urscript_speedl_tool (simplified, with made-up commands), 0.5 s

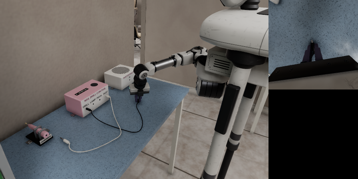R 26 633 1027, -6 96 29, 98 0 19, 11. Base. Camera 648, 0 48 88, 100 0 0

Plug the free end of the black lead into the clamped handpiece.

speedl(in_tool([0.020, -0.006, -0.096, 0.02, 0.00, -0.05]), a=5)
rq_move(255)
set_base([0.000, 0.000, 0.000])
